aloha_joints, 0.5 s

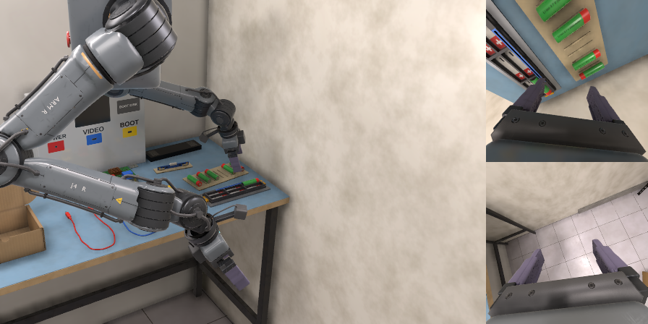R joints -55 6 24 131 -40 -36 -156, 218 -316 203, 53 11 -84, 16 -99 -3, 94. L joints -12 27 -1 89 -22 -56 15, 409 422 81, 32 18 -93, 23 94 26, 82. Torso joints 657. Base. Camera -37 -1276 969, 24 86 -45, 97 -24 6
[-0.215, 0.463, -0.010, 1.555, -0.379, -0.969, 0.256, 0.87, -0.965, 0.102, 0.420, 2.294, -0.691, -0.637, -2.723, 1.00, 0.657, 0.000, 0.000, 0.000]

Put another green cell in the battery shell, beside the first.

[-0.297, 0.257, 0.264, 1.533, -0.248, -0.874, 0.545, 0.87, -0.965, 0.101, 0.419, 2.294, -0.690, -0.638, -2.725, 1.00, 0.657, 0.000, 0.000, 0.000]
